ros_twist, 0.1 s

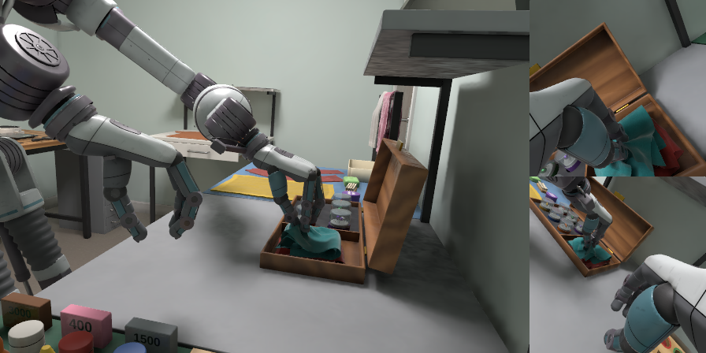R 481 -349 905, 16 6 -98, 94 30 17, 30, tips 22 33 153, 30 83 154, 5 83 154. L 705 -131 849, 24 -5 -97, -95 18 -25, 0, tips 21 -47 154, 30 -64 155, 6 -61 155. Camera 648 -844 1096, -3 98 -22, 100 5 6

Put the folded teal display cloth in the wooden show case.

right_twist: {linear: {x: 0.000, y: 0.000, z: 0.000}, angular: {x: 0.00, y: 0.00, z: 0.00}}
right_gripper: {position: 0.030}
right_thumb: {thumb_x: 0.000, thumb_y: 0.000, thumb_z: 0.000}
right_index: {index_x: 0.000, index_y: 0.000, index_z: 0.000}
right_middle: {middle_x: 0.000, middle_y: 0.000, middle_z: 0.000}
left_twist: {linear: {x: 0.000, y: 0.000, z: 0.000}, angular: {x: 0.02, y: 0.12, z: 0.00}}
left_gripper: {position: 0.000}
left_thumb: {thumb_x: -0.008, thumb_y: 0.072, thumb_z: 0.013}
left_index: {index_x: 0.000, index_y: -0.060, index_z: 0.030}
left_middle: {middle_x: -0.004, middle_y: -0.063, middle_z: 0.011}
